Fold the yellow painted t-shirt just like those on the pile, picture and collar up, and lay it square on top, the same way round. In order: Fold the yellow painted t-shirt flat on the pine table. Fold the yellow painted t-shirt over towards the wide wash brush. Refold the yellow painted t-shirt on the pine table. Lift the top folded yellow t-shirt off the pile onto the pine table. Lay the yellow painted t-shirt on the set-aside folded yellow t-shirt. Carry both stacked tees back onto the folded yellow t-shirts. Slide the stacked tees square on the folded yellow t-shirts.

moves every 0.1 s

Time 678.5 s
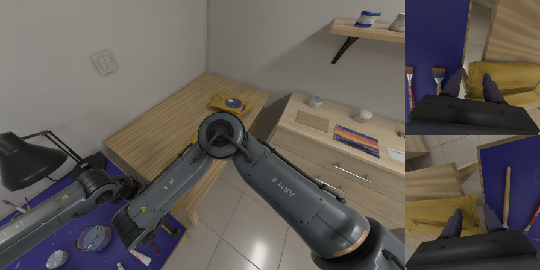C551 R462664285503594535444531423049e509559295 L438664302515595527556469577048e390570225 E470550

R498500498502501495504 L498500498502500496504
R499499498502500496500 L499500499503500496500
R499499498502500497500 L499500498502501497500
hold
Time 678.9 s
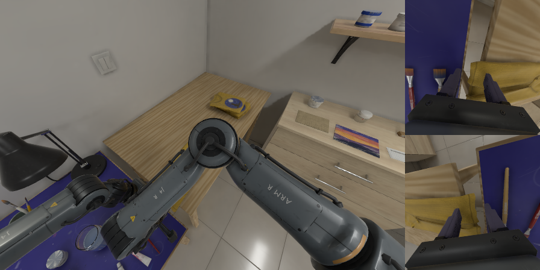C551 R461663284510592538445537425054e505559291 L437664300522593530555463575054e387571221 E470550

hold
hold
hold
hold
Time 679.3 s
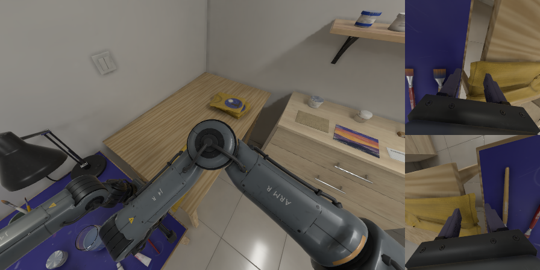C551 R461663284510592538445537425054e504559291 L437664300522593530555463575054e387571220 E470550

hold
hold
R499503500503501497500 L501502500504500497500
R499505500506501494500 L502505501507500495500
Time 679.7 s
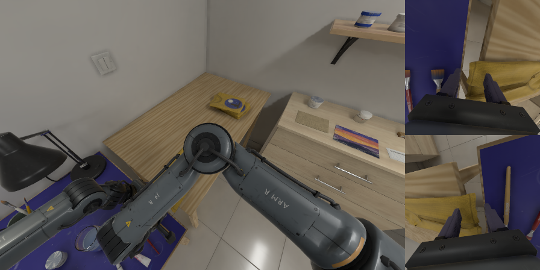C551 R461664285514590541446541427054e503560289 L438664301525591534554458573054e386572219 E470550

R499507498506500494500 L501508499507500495500
R501507501507500494500 L502507502507500495500
R504505505507500495500e488505484 L503506504507500495500
R503504505506500496500e490501485 L502504504506500496500
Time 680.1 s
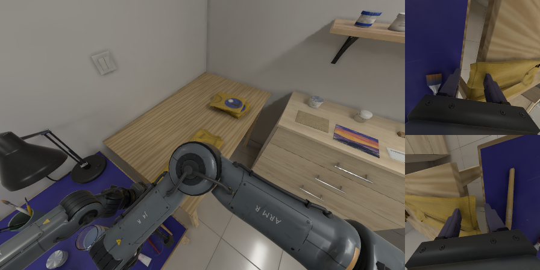C551 R462667286521584549450553431054e496564281 L439667302531585542550447569054e383577213 E470550

R502502503 L502502504505500497500
R502500502502500499493 L503500505504500497493
R504499506 L504500505
R505499507502500499500 L503499504
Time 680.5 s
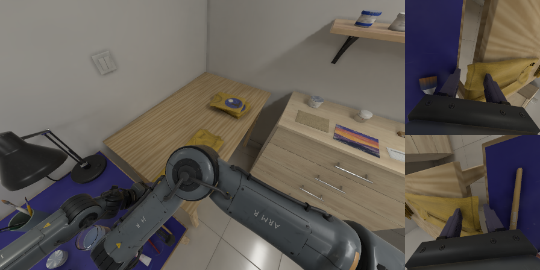C551 R463667287523583552451555433050e495563279 L440668303534582546549443566054e382580212 E470550

R504499506502500499494 L502498504
R501499502501500499494 L501498502
R501498501500500500494 L501498502500500500494
R501498501500500500494e500495499 L502498502
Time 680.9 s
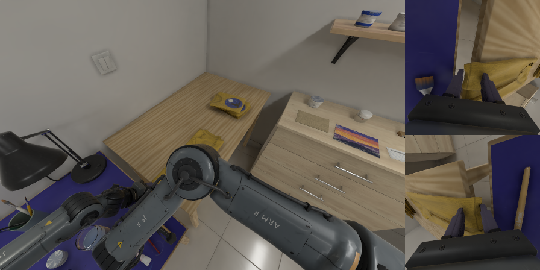C551 R464666288523582553451557434035e495563280 L441667305534582546549443566041e383580213 E470550

R501498502500500500494 L502498502500500500494
R500498501500500500494 L501497501
R500498500500500500494 L500497500500500500494
R500498499500500500494
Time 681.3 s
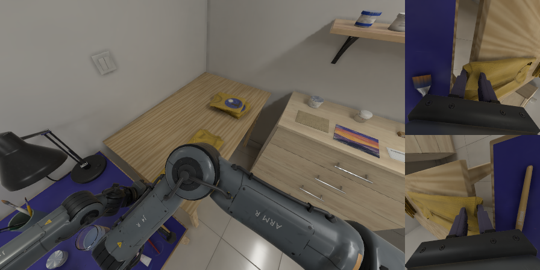C551 R464665289523581553451557434026e495562279 L441666305534582546548443566029e383579213 E470550

R500498499500500500494 L499499499500500500494
R500498500500500500494 L499499499
R499499500500500500494 L500499500500500500494
R499500500500500500494 L500500500
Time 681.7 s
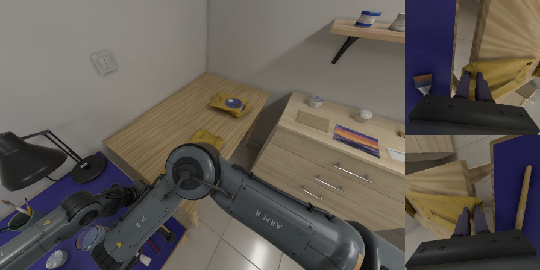C551 R464665289523581553451557434014e495561279 L441665305534582546548443566017e383579213 E470550

R500500500500500500495 L500500500500500500494
R500500500500500500497
R500500500500500500497 L500500500500500500497
hold
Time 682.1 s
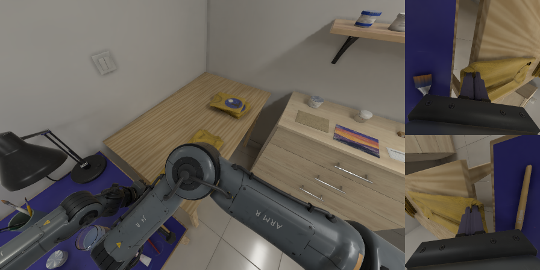C551 R464665289523581553451557434003e495561279 L441665305534582546548443566006e383579213 E470550

R500500499500500500497 L500500500500500500497
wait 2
R500500500500500500504
hold
L500500499500500500504
R500500500500500500511 L500500499500500500510
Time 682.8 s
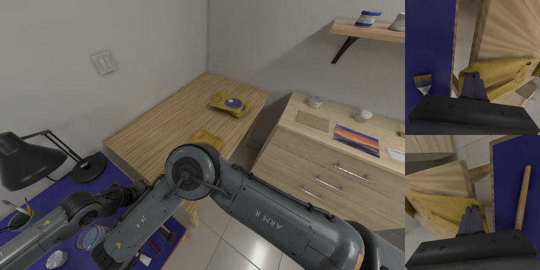C551 R464665288523581553451557434003e495561279 L441665305534582546548443566004e382579212 E470550

R500500499499500499500
R499500498498501499514 L499500499499500501524
R498499497498501500500 L498499498498500502500
R497499497498500501517 L498499498498500502517
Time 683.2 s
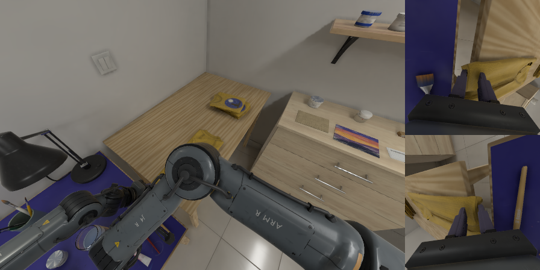C551 R464664288524582551451556433028e495561279 L440665304533583545549444567028e383578213 E470550

R497499497498500502500 L498499497498500501500
R497499496498500501518 L497499495498500501518
R497499496498500501500 L497499495498500501500
R497500496498500502514 L497500496498500501514
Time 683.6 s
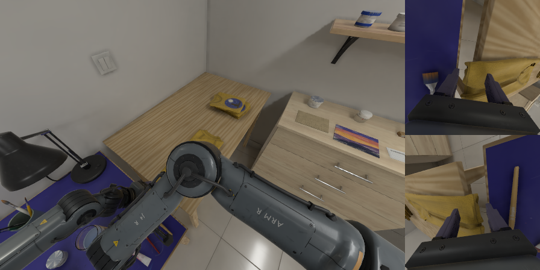C551 R462664286523584549450553431060e496561280 L439665302531585543550447568060e382577213 E470550

R498501497 L498501498
R499502498500500500506 L499502499500500501506
R499503498 L499503498500500500500
R500504499501500499500 L500503499501500499500
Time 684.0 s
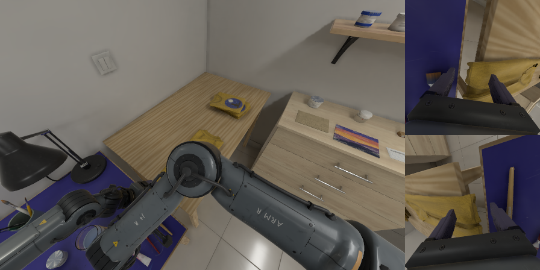C551 R461665285522585548449552431079e495561280 L438665301531585542551448569078e382577212 E470550

R500503500 L500502500
L500501500
hold
hold
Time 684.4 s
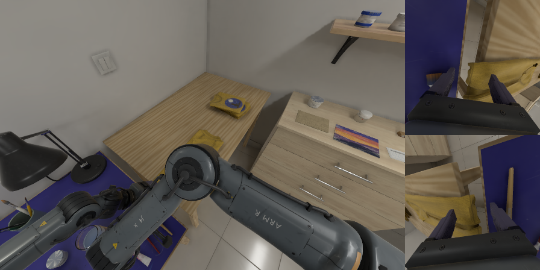C551 R461666285523584549450553431079e495562279 L438666301531585543550447568078e382578212 E470550

hold
R502502503500501499500 L501501502501500499500
R504503506501501498500 L503502505502500499500
R505502507502500498500 L505503507502500499500
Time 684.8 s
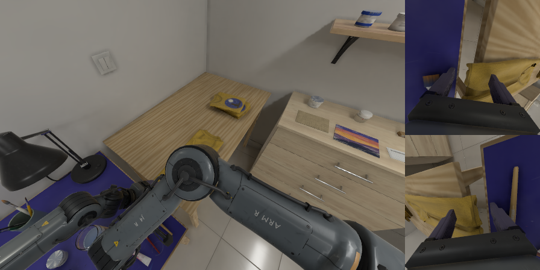C551 R463666287525584549450554432079e495563279 L439667303532584544550445567078e382579212 E470550

R505501507502500498500 L506502507502500498500
R506501508502500498500 L506501508
R505501508 L505500508502500499500e503499506
R505501508501500499500 L506501508
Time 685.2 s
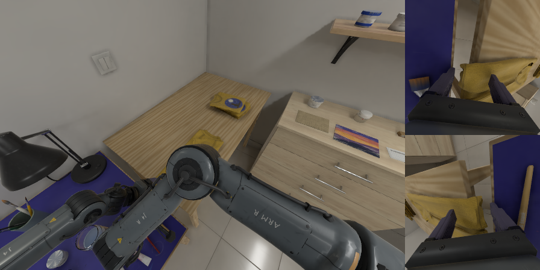C551 R465667290526582551452557434079e495564280 L442667306534582546549443566079e384580214 E470550

R507502509 L506502508
R508503509 L507503509
R510503512 L508502510
R511503514 L509502512
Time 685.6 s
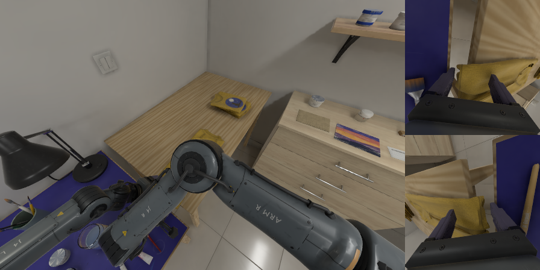C551 R467667292526582550451556433079e497563283 L444668309533583546549444567078e386580218 E470550

R511502515 L509502512
R504498506 L504498506
R499497500 L499497500
R499495500 L499495500
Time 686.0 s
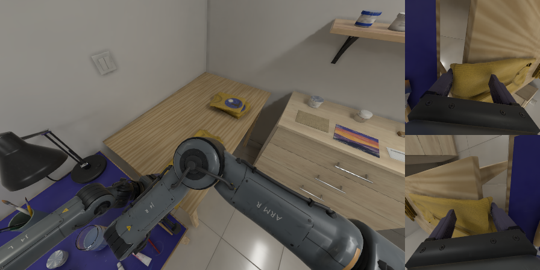C551 R469667295527582551452557434079e498563284 L445667311534582546549443566078e387580220 E470550

R501493501 L501493501
R501492501e500491498 L501492501
R500493500 L500493500
R499493499 L499493499
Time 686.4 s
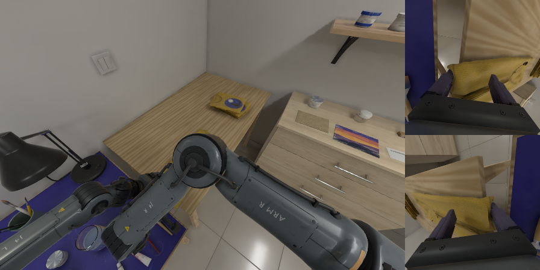C551 R469664295527581551452558434079e498560283 L446664311534582546549443566078e386579219 E470550

R500492500e500489497 L500492500
R501493500e499488495 L500493501
R500494500e499489495 L500495500
L500497499
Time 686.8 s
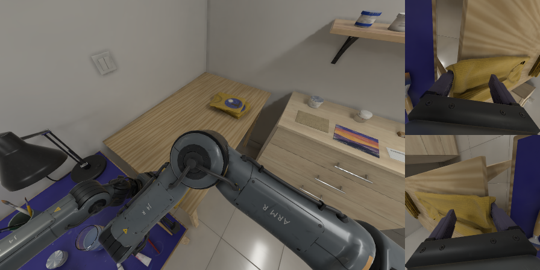C551 R469661295527581552452558434079e498555282 L446661311534582546548443566078e386577219 E470550

hold
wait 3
R500500500500500500493 L500500500500500500494
R499499498500500501500 L499499499
R498499497501499501500 L498499497500500500494
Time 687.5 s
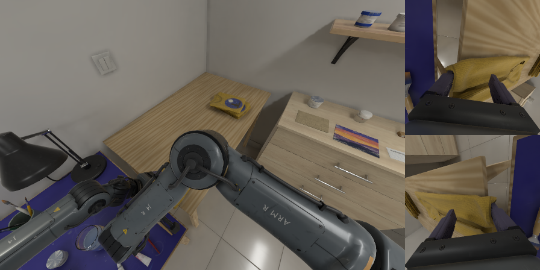C551 R468661295526582551452557434079e498555282 L446661311534582546548443566078e386577219 E470550

R497500496500499501500 L496500495
R496501494499500501500 L496501494500500500494
R496502495499500501500 L496501495
R497502495499500501500 L497502495500500500494
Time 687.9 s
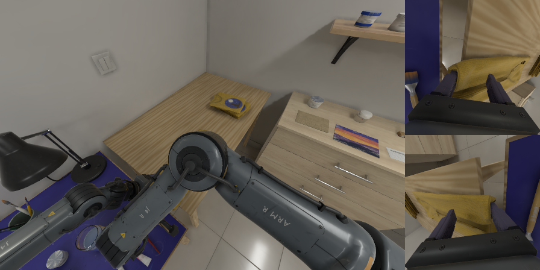C551 R467661293525582551451556433073e497555281 L444661309534582547548443566066e384577216 E470550

R497502495499500501494 L497502495
R497502495499500501500 L497502495500500500494
R496503496499500501494 L497503496
R497503496 L497503497500500500494
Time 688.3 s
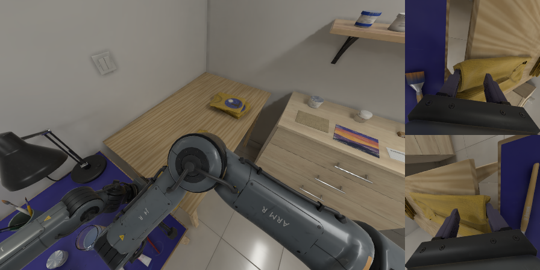C551 R465662291524583550450554432061e497556281 L442662307534582547548443566054e383578214 E470550

R498503497499500501494 L497503497
R498503497 L498503496500500500494
R498502497499500501494 L498503496
R497502497498500501500 L498503497500500500494
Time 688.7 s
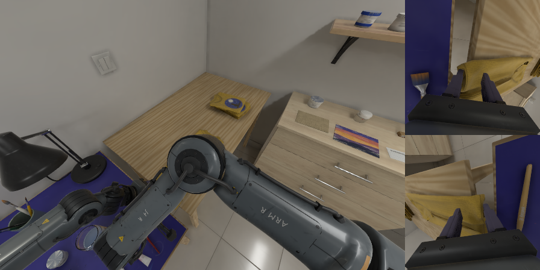C551 R464663289522584549450553432049e497557281 L441663305534582547548443566042e383578213 E470550

R498502497498500501494 L499503498
R499502498 L499502498500500500494
R499502498500500500494 L499501498
R498502498 L498501498500500500494
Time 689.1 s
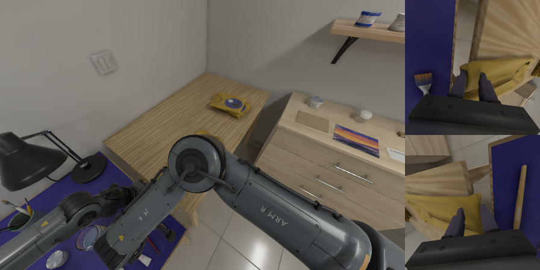C551 R464664288522585548449551431037e497557281 L441664304534582547548442566030e382579212 E470550

R499501499500500500494
L500501499500500500494
R500499500500500500494
L500500500500500500494
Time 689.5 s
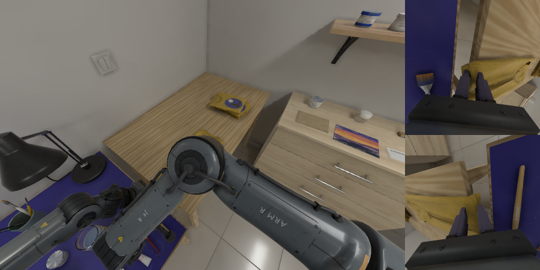C551 R463664288522585548449551431025e496557280 L441665304534582547548442566018e382579211 E470550

R500500500500500500494
L499500501500500500496
R500500500500500500494
L501500500500500500497
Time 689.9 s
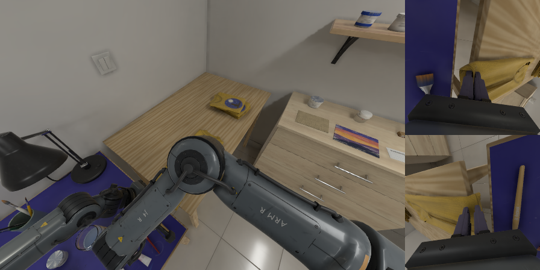C551 R463664288522585548449552431013e496557280 L440665304534582547548442566007e382579212 E470550

R500500500500500500495
hold
R500500500500500500497
L499500500500500500497
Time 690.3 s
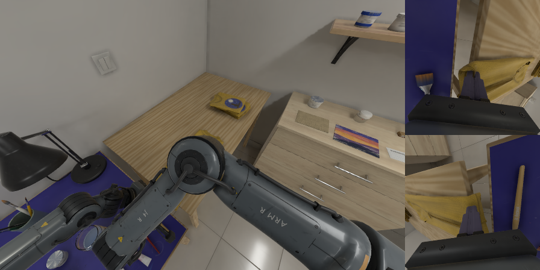C551 R463664288522585548449552431000e496557280 L441665304534582547548442566004e382579212 E470550

hold
hold
L500500500500500500504
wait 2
R499499499499500501508 L500500499500500500510
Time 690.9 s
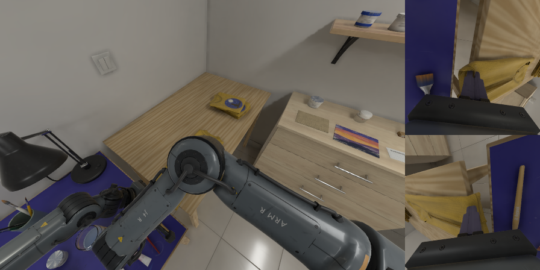C551 R463664288522585548449552431000e496557280 L440665304534582547548442566004e382579212 E470550

R499498498 L499500498500500500514
R499497498498500501500 L498500497
R499497498498500501510 L498500497
R499496499498500501500 L499499498
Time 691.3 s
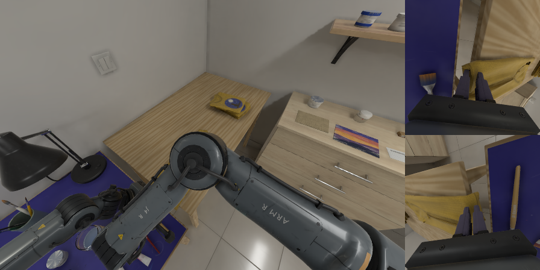C551 R463663287520587546448549430010e498556282 L440665303534582547548442566018e381579210 E470550

R500496499498500501540 L499498499
R500495500498500501540 L499496499
R500495501498500502540 L499494498499500500503
R501494502498500502540 L498492497
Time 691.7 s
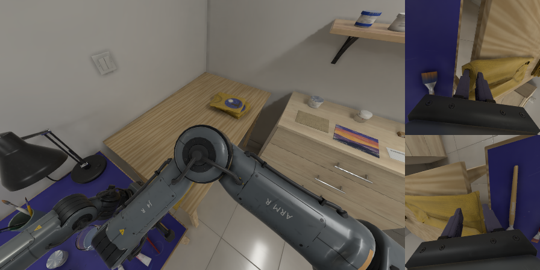C551 R463661287518589543447545428053e500554284 L439663302534582546548443566018e381578210 E470550

R503494503498500501537 L497490497
R504493505498500501500 L497490496
R505491508497499502500 L497490496e498492496
R507489512496496502500 L498491497e498492496
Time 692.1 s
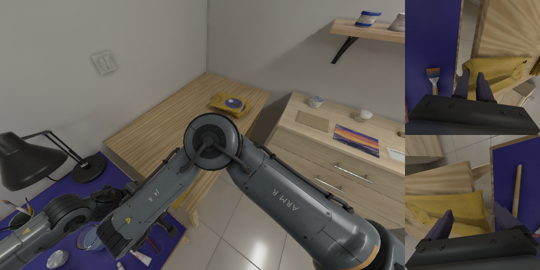C551 R465658289516590540447542426090e505551289 L438659301534582546548443566021e380576208 E470550

R509489515495492501500 L499493498500500500515
R511488518494489501500e530483520 L500496499
R513486522493488501500e535481521 L501496502498500501500
R516486525493487501500e540484523 L502498503497500501500
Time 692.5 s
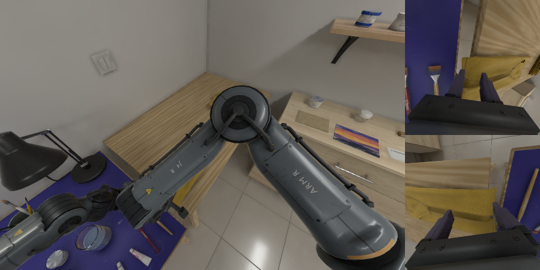C551 R469653296509593534456535417090e518543297 L437656300533582546548443567036e380573208 E470550

R517486528493486501500e544485522 L502497504497500501500
R518486531493486501500e546487520 L501498503497501502500
R518487533493486501500e547490518 L501498502497501502500
R519488535493486502500e546493515 L502497502496500502500
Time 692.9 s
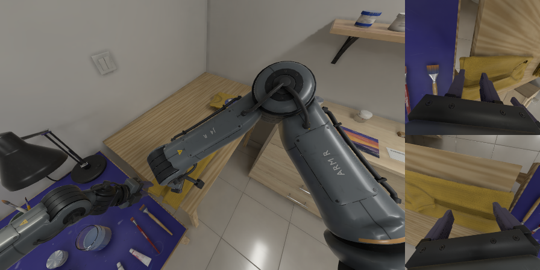C551 R477646310500597524477523405090e538538306 L438655302531586541551448569036e382571211 E470550

R519489537493486501500e543495511 L502497503496500502500
R520491539496485499500 L502497504496500502500
R519493539499483497500e526504507 L502497503496500502500
R518496539501482496500e520508507 L501496503496500502500
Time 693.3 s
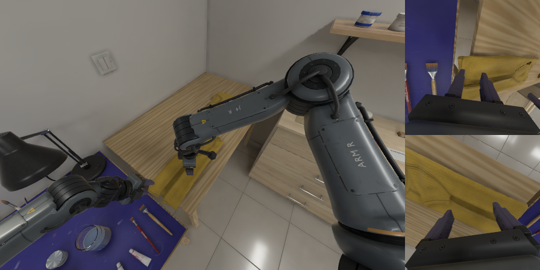C551 R486641327496599517501517401090e554537309 L439653303529589536552454572036e384568216 E470550

R518499539501482496500e518512508 L501496503496501502500
R519499539501482496500e516512507 L502496504496500503500
R518500538501482496500e513512506 L502497504495500503500
R517502536501482496500e509512505 L503497503495501502500
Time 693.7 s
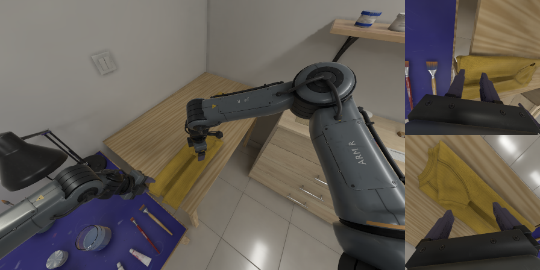C551 R495641344498599517529517406090e561543312 L440652304525592530554461575036e388566222 E470550

R515503535501483496500e507513505 L502496503496500502500
R515504533501484496500e505512504 L501496503496500502500
R514505531501485497500e504512504 L501496504495500502500
R513505529501487497500e501510503 L502497504495500502500
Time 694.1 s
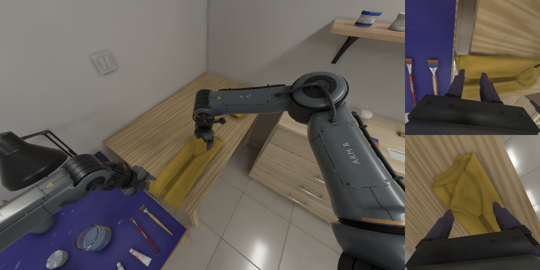C551 R502643359499599517553515416090e564548314 L441650306523595523555468577036e392563227 E470550

R512505527501490497500e499511503 L503497504496501503500
R511506524501491498500e500512503 L502497503496501503500
R511506522500491498500e498509502 L501496503496500502500
R510505521500492498500e496506501 L502497503496500502500
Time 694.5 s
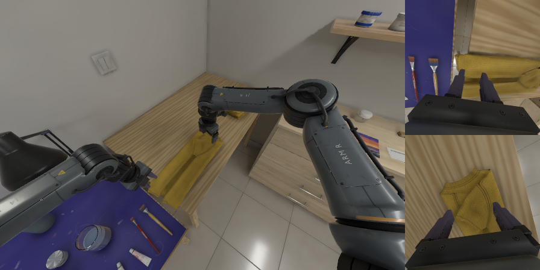C551 R508645370500599517565513425090e563552315 L442649308519597517557475578036e397561232 E470550

R509505519501492498500e496508502 L501497503496500502500
R509506517501492498500e497512503 L502497503496500502500
R509506516500493498500 L502497503497500502500
R508506515500493498500 L501497503497500501500
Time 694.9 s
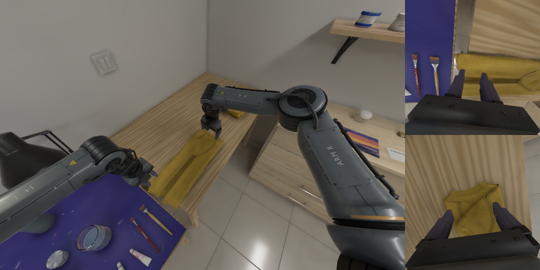C551 R512648378501599517574511434090e561557316 L443648309516598512558481580036e402559236 E470550

R506505514500493498500 L501497502497501501500
R506505514500494498500e494511501 L501497502497501502500
R505504512501495499500 L501498502
R505502507 L501499501499500501500
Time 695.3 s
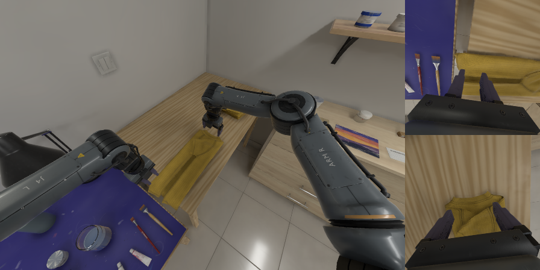C551 R515651384502598517580509441090e558561317 L443647310514599508559485580036e405558239 E470550

R501500502500499500500
hold
hold
L499500500
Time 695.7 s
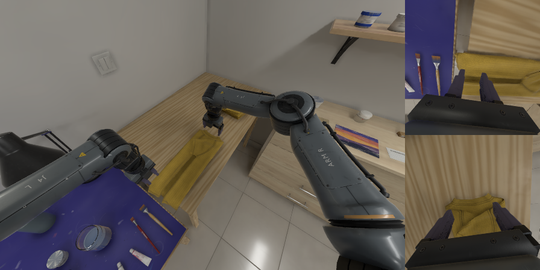C551 R515651384502598517581509442090e558561317 L443646310514599507559486580036e406558239 E470550

R499500498 L498500498 B501499499
R496500496 L497500496500499500500 B502498498
R493500495500499500500 L496500494 B503496497
R491500494 L494500491500499500500 B504494495
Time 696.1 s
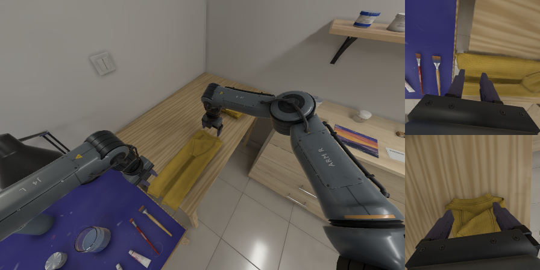C551 R513651383502598517581509442090e558561317 L442647308514599507558486580036e404558238 E470550

R489500492500499500500 L492500488 B506493494
R487499490500499500500 L491500486500499500500 B507491493
R484499488500498500500 L488500485500498500500 B508490492
R483500487500498500500 L488500483500498500500 B508490491
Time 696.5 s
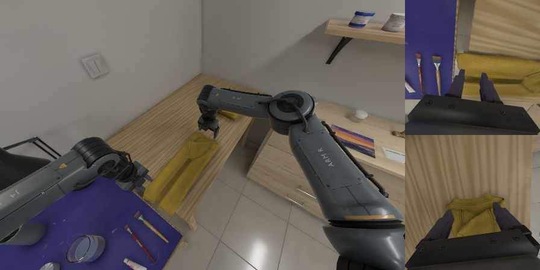C551 R507651378501598517582509444090e556560316 L437647302513599508556486581036e398557232 E470550

R483500486500498500500 L488500481500498500500 B509489490
R482500484500498500500 L487500480500498500500 B509488490
R482500484500498500500 L487500480500498500500 B509488490
R482500485500498500500 L488499480499498500500 B509488490
